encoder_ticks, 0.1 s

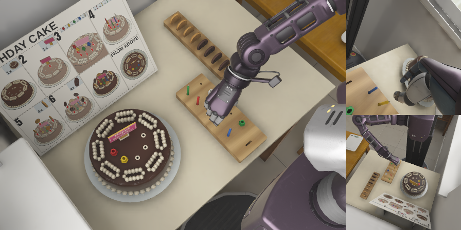R joints 106 62 -138 129 110 -29 -57, 315 -131 122, 2 4 -100, -13 99 4, 12, tips 12 22 104, 13 56 105, 6 37 62, -8 34 55, -18 33 50. Torso joints 652. Base. Camera 140 213 991, 28 -28 -92, -72 -70 -1
3256,2757,475,3520,3298,1723,1396,12,12,22,104,13,56,105,6,37,62,-8,34,55,-18,33,50,652,0,0,2048

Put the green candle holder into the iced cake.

3194,2848,516,3465,3385,1573,1142,12,12,23,104,12,56,105,5,36,62,-8,34,56,-18,33,49,652,0,0,2048
